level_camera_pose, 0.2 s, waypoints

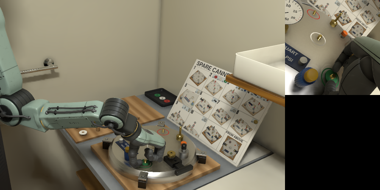R 28 640 866, 0 100 0, 85 0 53, 12, tips 23 34 129, 23 77 131, 8 53 80, -13 50 71. Base. Camera 696, 1 41 91, 100 -3 0
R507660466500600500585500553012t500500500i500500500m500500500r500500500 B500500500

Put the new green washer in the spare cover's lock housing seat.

R507660467500600500585499553000t500502499i501496499r500500501
